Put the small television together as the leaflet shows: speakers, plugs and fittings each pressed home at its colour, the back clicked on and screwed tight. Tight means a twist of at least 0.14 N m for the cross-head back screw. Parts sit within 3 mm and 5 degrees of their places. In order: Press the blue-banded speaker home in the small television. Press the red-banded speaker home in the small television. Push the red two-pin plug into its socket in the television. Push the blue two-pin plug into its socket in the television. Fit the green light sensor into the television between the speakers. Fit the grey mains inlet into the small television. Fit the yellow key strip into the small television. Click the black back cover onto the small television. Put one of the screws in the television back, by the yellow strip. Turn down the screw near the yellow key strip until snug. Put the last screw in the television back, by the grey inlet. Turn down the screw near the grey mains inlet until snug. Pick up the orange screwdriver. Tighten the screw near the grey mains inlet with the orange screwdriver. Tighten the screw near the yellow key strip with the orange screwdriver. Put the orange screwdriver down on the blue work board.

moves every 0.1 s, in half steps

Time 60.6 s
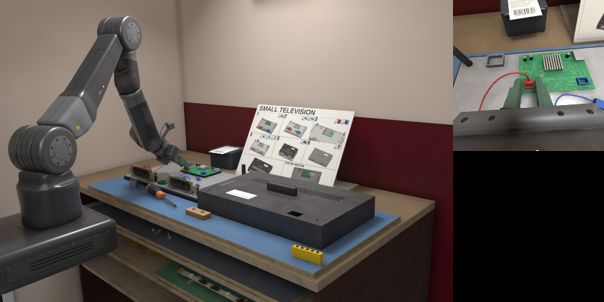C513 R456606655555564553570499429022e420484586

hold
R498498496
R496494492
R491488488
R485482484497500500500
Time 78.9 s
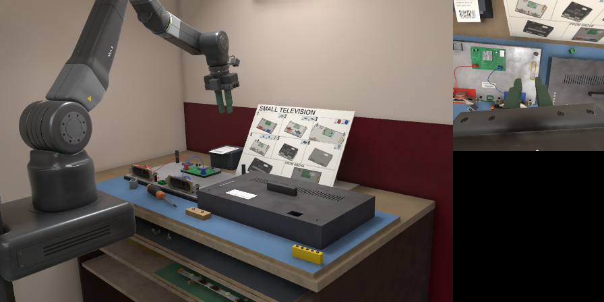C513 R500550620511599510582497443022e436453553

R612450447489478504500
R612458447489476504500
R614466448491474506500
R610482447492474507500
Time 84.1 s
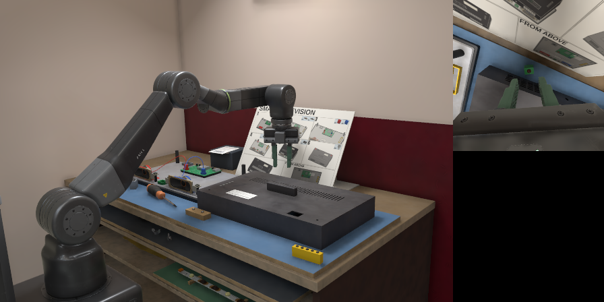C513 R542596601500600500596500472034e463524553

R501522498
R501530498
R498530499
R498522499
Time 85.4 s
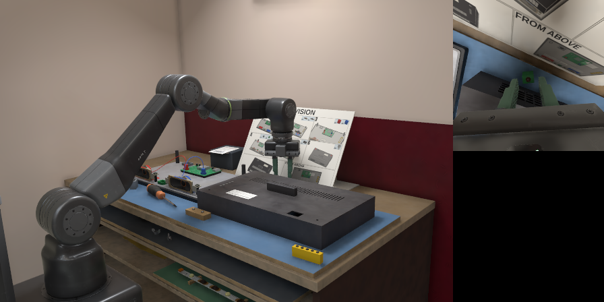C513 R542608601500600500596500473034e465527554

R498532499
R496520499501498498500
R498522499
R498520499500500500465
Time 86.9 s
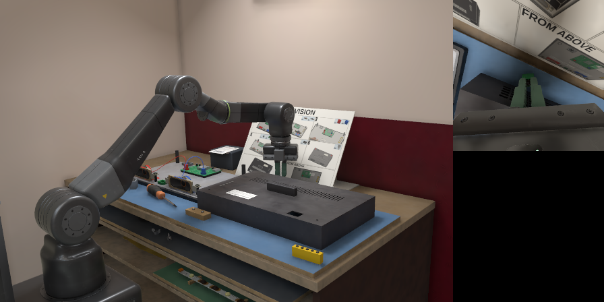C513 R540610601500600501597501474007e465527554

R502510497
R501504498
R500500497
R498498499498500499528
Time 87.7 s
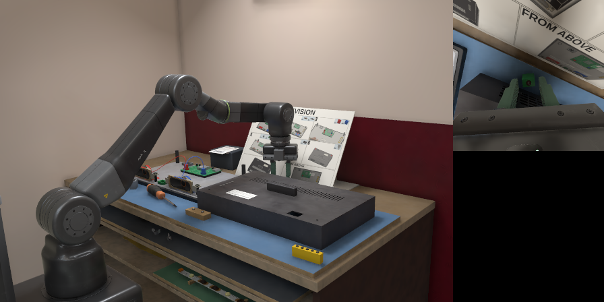C513 R541610601500600500597500474035e464527554

hold
hold
R498494499
R498486499
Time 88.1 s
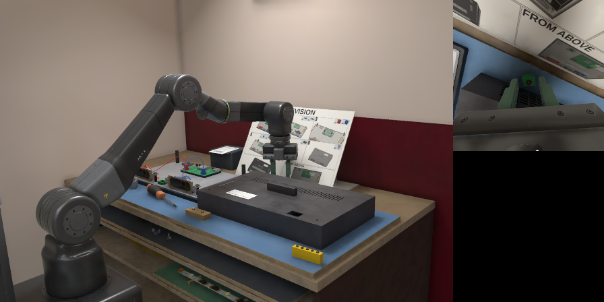C513 R540609601501600500597499474035e464526554

R498476499
R498470499
R498474499
R498484499
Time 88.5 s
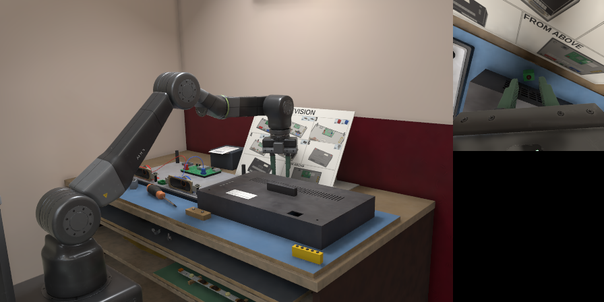C513 R540605601501600500597499474035e463525554

R498492499
hold
hold
hold
R498508499
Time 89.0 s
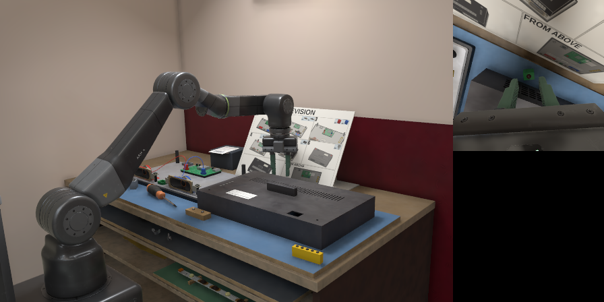C513 R540604601501600500597499474035e463525553

R500516500500498500500
R500524500
R498530499502498501500
R498528499
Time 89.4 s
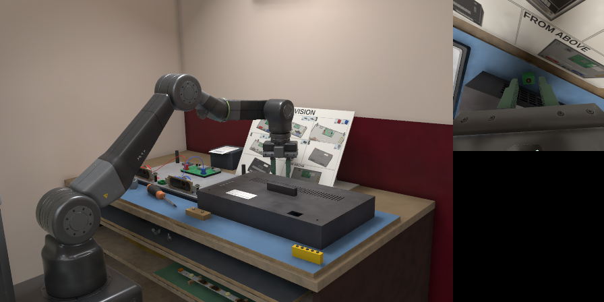C513 R540609601500600500597500475035e464526554

R500524497
R498518499
R498512499
hold
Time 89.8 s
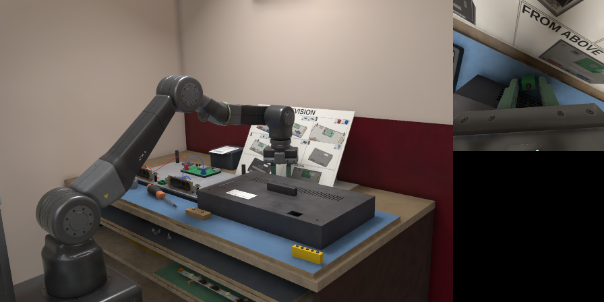C513 R541613601500600500597500475035e465528555

R498500499
hold
hold
R498498499500500500465
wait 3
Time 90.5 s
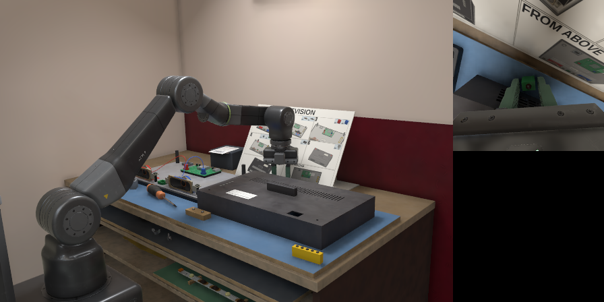C513 R541614601500600500597500475021e465528555

hold
hold
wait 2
R500490500
R500476500
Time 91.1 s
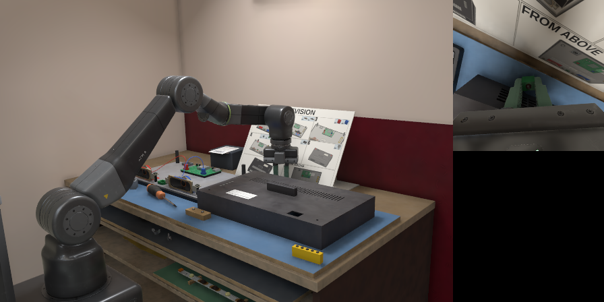C513 R541613601500600500597500475020e465528555

R498458499
R496442499
R490426500502500497500
R480416503504504495500
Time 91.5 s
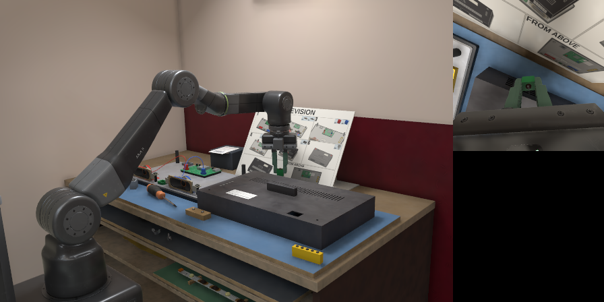C513 R540601601501600501597500475020e462523553

R458414509506508495500
R436418515506512495500
R415428516506516495500
R398444519507520498500
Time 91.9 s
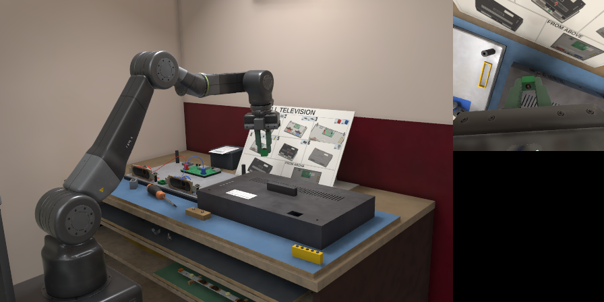C513 R525583605506600506594497465020e450510548

R388460519506522499500
R384472521506520499500
R382484521506520502500
R382490521506520502500
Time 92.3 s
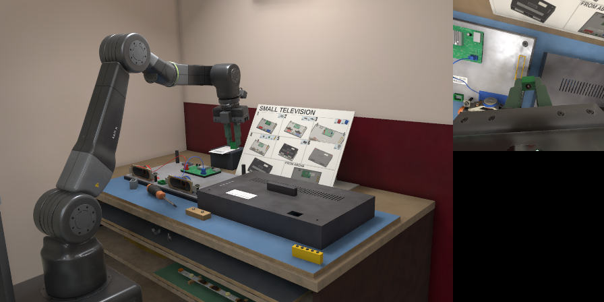C513 R503578609507599509588498452020e433499541

R382498521505518504500
R380504520505516504500
R383512520504516505500
R383518520504516505500
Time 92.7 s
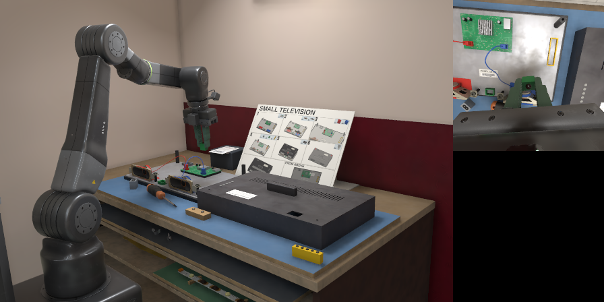C513 R474579614506599511580502440020e420493536

R386528519501514506500
R387536518501514506500
R394550515498512506500
R402560514494510505500
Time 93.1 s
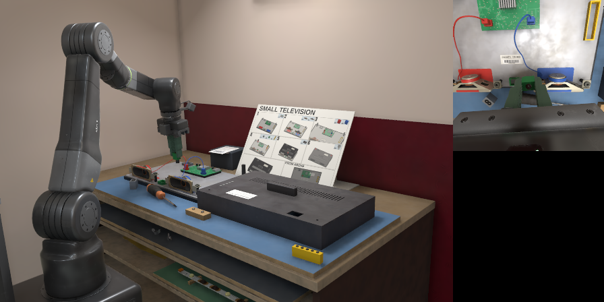C513 R450589618504599510573504432020e411491536

R420574510490508507500
R441578506488508506500
R466562502489506504500
R481540498493502502500
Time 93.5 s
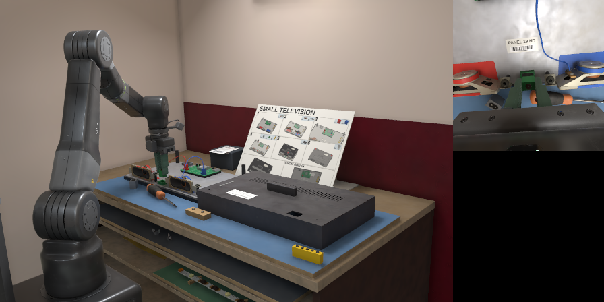C513 R439604620501600501570500428020e409495546

R492518497
hold
R501498498500500500500
hold
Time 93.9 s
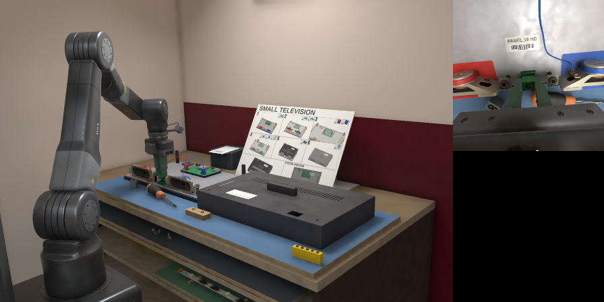C513 R438605620501600501570500428020e409496547

hold
R501500498
R501504498
R501508498499500502500
R501512498
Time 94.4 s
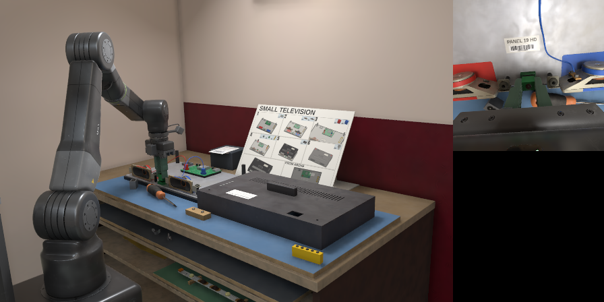C513 R438606620500600500570500428020e409497548

R501516498
R500516497
R500512497
R500508497
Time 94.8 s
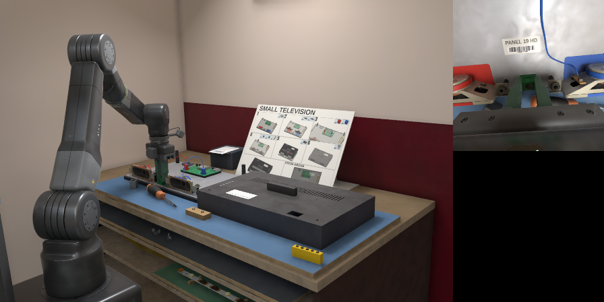C513 R438609620500600500570500428020e409498550

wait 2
R500506497
R501504498
R501502498
R501498498500500500510
R501498498500500500508
hold
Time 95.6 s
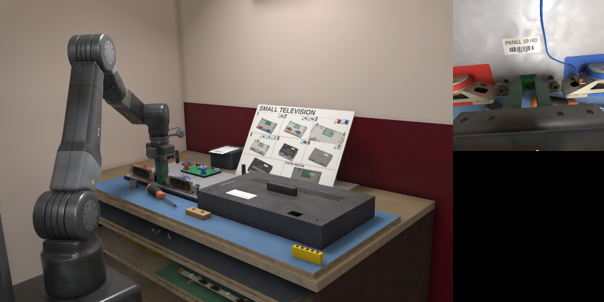C513 R438609620500600500570500428020e409498550

hold
hold
hold
hold
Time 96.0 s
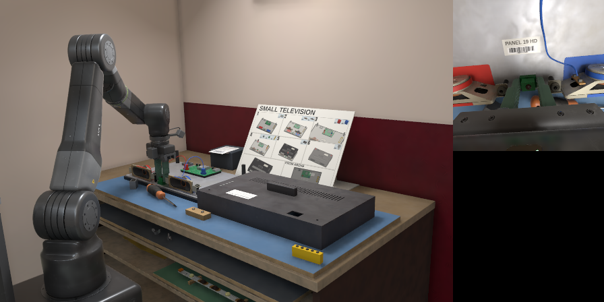C513 R439609620500600500570500428028e409498550

R500488497
R498474499501498498500
R493450500507492498500
R483434502515486496500
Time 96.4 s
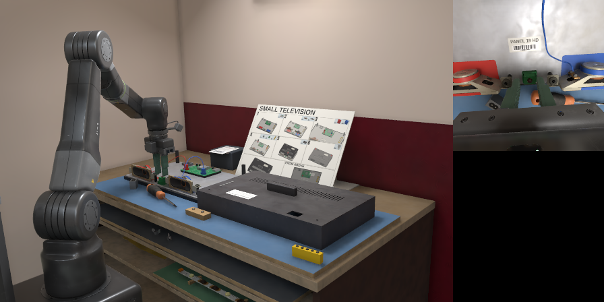C513 R437602620501600503572502431028e408496546

R462434507527470490500
R442446511535452486507
R427470510538440483500
R422496511536436482500
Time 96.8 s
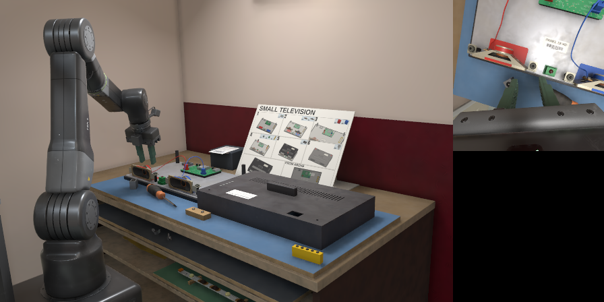C513 R424593623505595530593506464035e402489531

R424522511528440483500
R437538508518450486500
R459540504509468492500
R479532502504484495500
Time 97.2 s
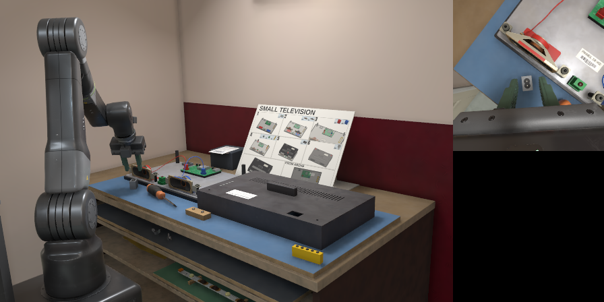C513 R413600625502591542600500495035e398488529

R491518498501494498500
R498504499500498500500
R501498498
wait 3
R502498497
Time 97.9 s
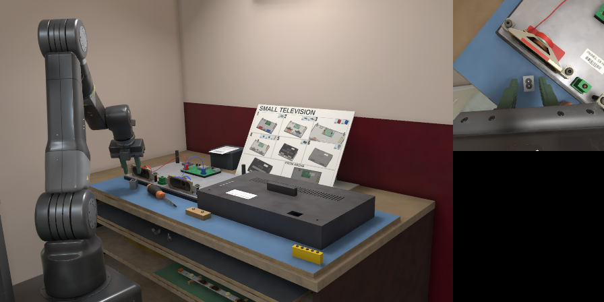C513 R412602625502591542600499497035e398489531

hold
R502498497
hold
hold
hold
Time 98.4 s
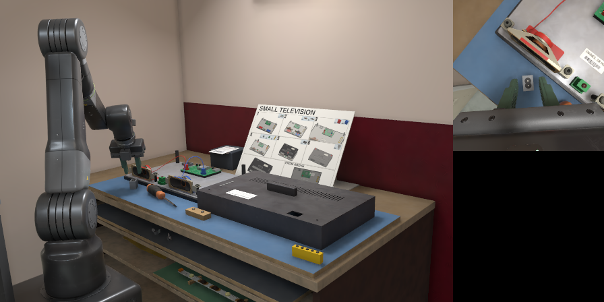C513 R412602625502591542600499497035e398489531

R500510500
R500524500
R498536499502500501500
R498542499
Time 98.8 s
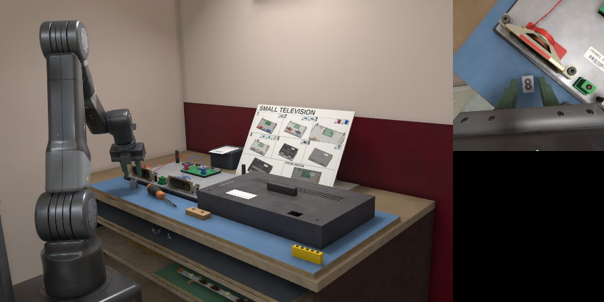C513 R412607625502591542600500497035e398490534

R498534499
R500522497
hold
hold
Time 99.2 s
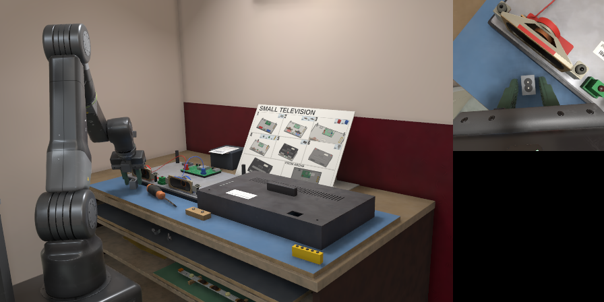C513 R412612625501591542600500497035e398491538

hold
R501500498500500500464
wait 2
R500498500
hold
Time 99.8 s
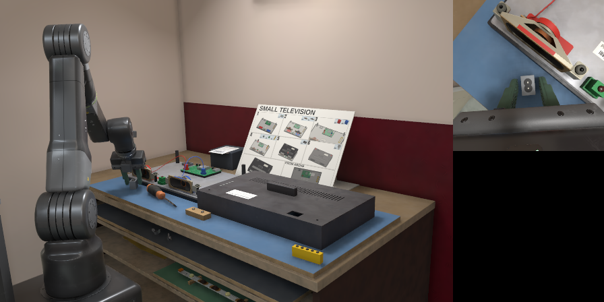C513 R412612625501591542600500497035e398491538

hold
hold
hold
hold
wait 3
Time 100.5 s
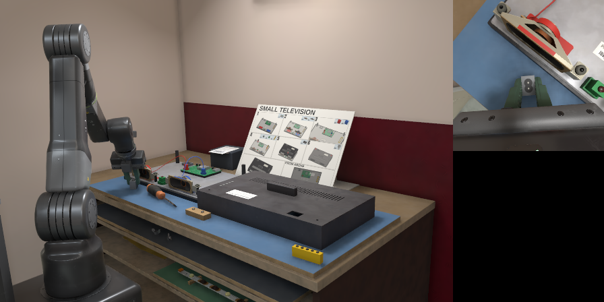C513 R412612625501591542600500497020e398491538

R501488498
R501474498
R505448504506500499500
R509422512511498498500
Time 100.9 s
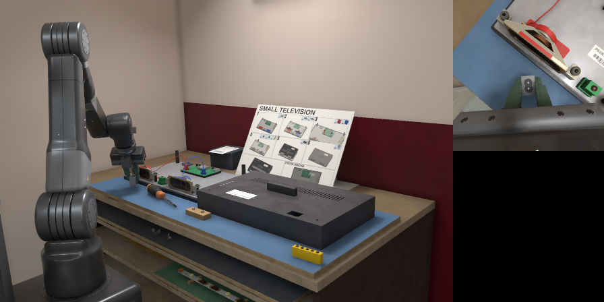C513 R412606625502590544600500497020e398490534

R519402524514494498500
R533394540512492497500
R545402556509488494500
R554418571503482492500
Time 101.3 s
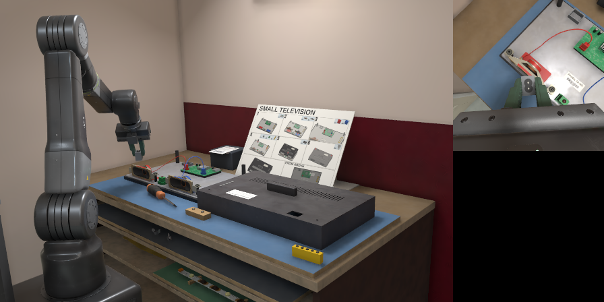C513 R417587632501586551600498501020e400487526

R564440581498476493500
R571458588495472494500
R573478592494466495500
R573496592494460495500
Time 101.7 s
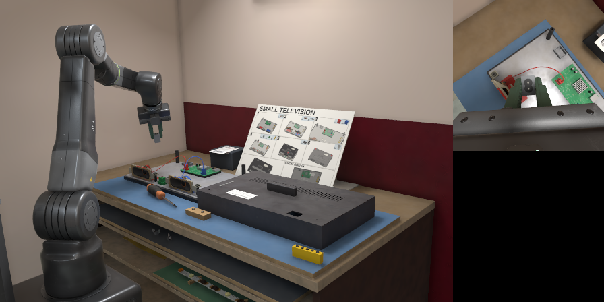C513 R431576650496587548598493521020e407494542

R572514591495458496500
R568532589496456499500
R563552580496456502500
R554570568498460503500
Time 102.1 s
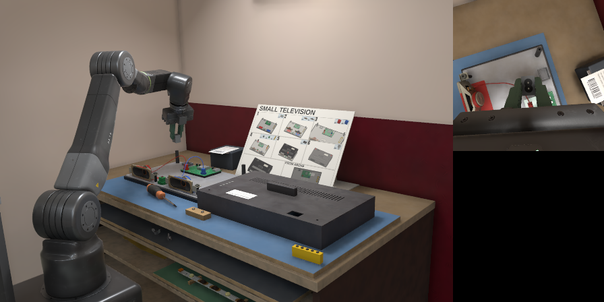C513 R448583672480590538584495555020e420512567

R540584550498468503500
R526588535496478505500
R514570518498488503500
R506544505498494503500
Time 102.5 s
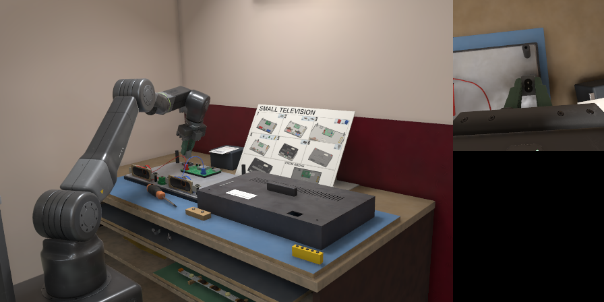C513 R455601681471590531572499569020e428530581

R501518498
R501504498
hold
hold
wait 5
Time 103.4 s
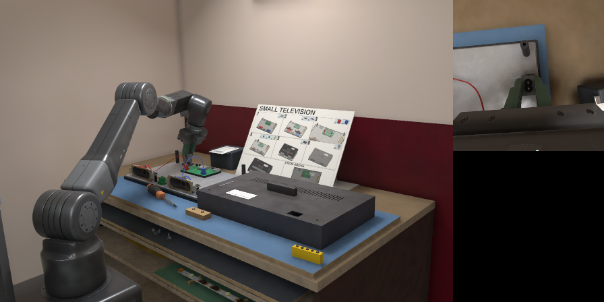C513 R455604681470590530572500570020e429532582

R497498498500500497500
R497502498
R498508496
R500512497
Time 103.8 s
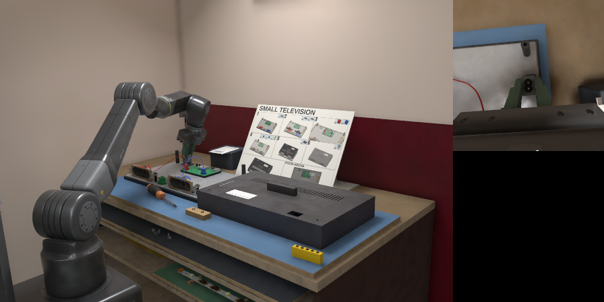C513 R454605681471591530572500570020e428532582

R500514497
R500516497
R500514497
R500508497
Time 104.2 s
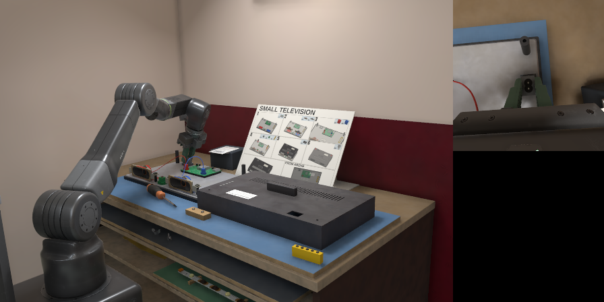C513 R455608681471591531572500570020e429533583

R500508497
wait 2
R500506497
R500502497
R500500497
R497498498500500500510
R497496498501500498508
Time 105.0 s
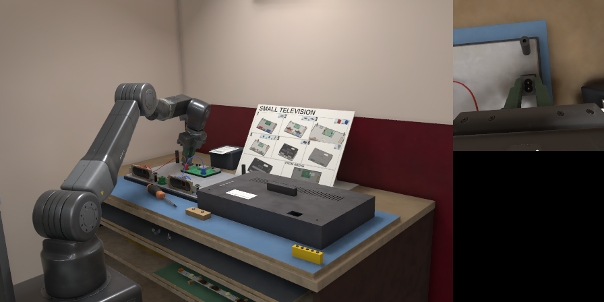C513 R455608681471591531572500570020e429533583

hold
hold
R502494497
R502484497
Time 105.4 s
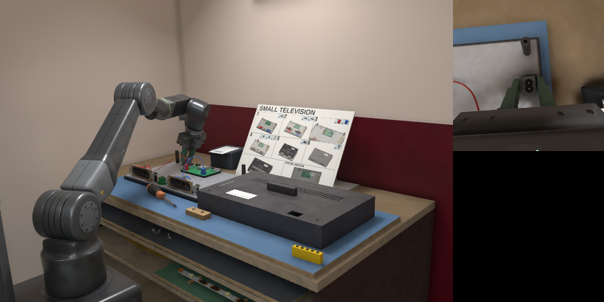C513 R454607681471591531572499570028e428532582

R502470494
R506448482500500497500
R514430465501500496500
R524430441500500493500
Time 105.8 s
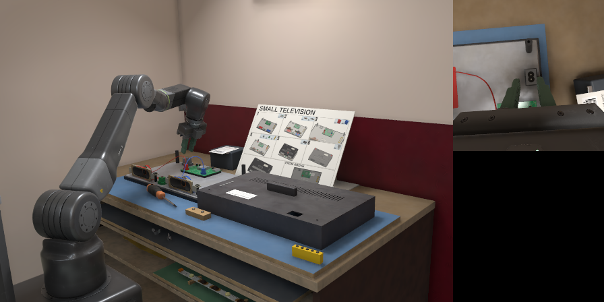C513 R456596676474591531572497570028e428526578

R535442416498498489500
R542456401496498485500
R545468394495498484500
R546476389495498484500
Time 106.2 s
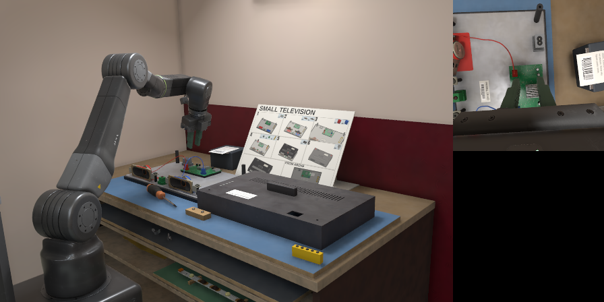C513 R466587655483594529570491571028e427511563

R548480389494498485500
R547484388494498485500
R547488388494498485500
R547488388495498484500
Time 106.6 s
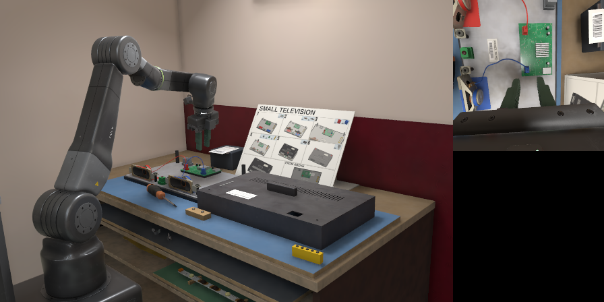C513 R475584634492596525568487572028e426500548

R548490389493498482500
R547490390492500484500
R546492389492500484500
R547494388492500484500
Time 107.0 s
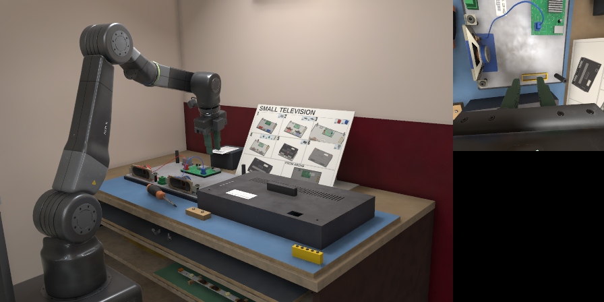C513 R486582607505598520565481573028e423493534

R547496388494500485500
R547498388492500487500
R547498388491500486500
R547498388491500486500
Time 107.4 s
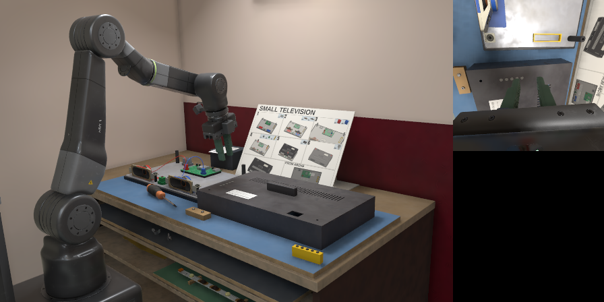C513 R497582582516598515563479575028e421488522

R547498388491502486500
R547500388490502487500
R546502389488502486500
R546504389488504486500
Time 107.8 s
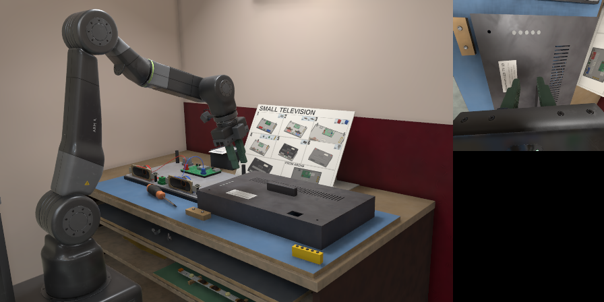C513 R506583561524597508562478575028e419486514

R547504388488504489500
R547504388487504490500
R547506388487504490500
R547508388487504490500
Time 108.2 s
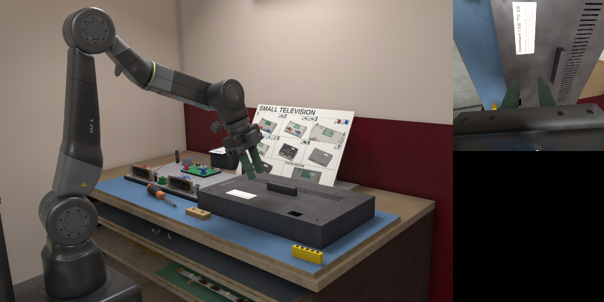C513 R517584533532595498562480576028e420486509

R544510388486504492500
R546512389485504494500
R546514389485504494500
R546518389485504494500
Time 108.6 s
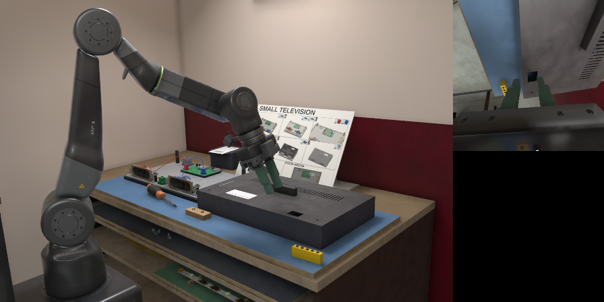C513 R526587512536593489563485576028e426487506

R544520388484502495500
R543526390484502498500
R542532394484502501500
R538542406488502503500
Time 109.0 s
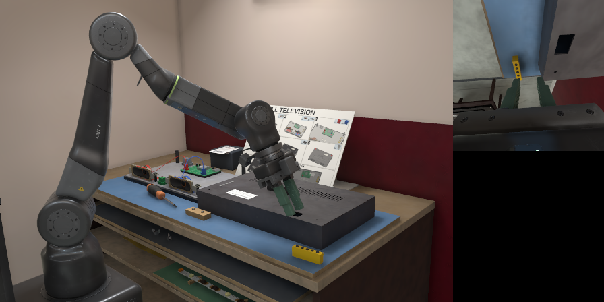C513 R536593485536591478564494576028e436490503

R533548420489500504500
R521544446491500506500
R510530470495500504500
R502514487
